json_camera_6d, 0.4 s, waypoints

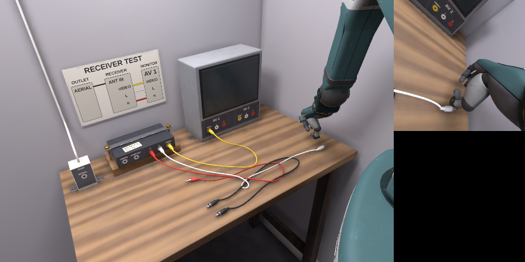R 400 12 938, 24 82 52, -8 -51 85, 12, tips 17 28 106, 18 66 108, 7 43 74. Camera 568, -8 -85 -52
{"arm": {"position": [0.400, 0.012, 0.938], "rotation": [-0.967, 0.248, 0.059, -0.080, -0.513, 0.855], "gripper": 0.012, "thumb": [0.017, 0.028, 0.106], "index": [0.018, 0.066, 0.108], "middle": [0.007, 0.043, 0.074]}}

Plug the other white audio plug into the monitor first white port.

{"arm": {"position": [0.434, 0.046, 0.918], "rotation": [-0.941, 0.331, 0.068, -0.117, -0.507, 0.854], "gripper": 0.012, "thumb": [0.017, 0.028, 0.106], "index": [0.017, 0.067, 0.107], "middle": [0.007, 0.043, 0.074]}}
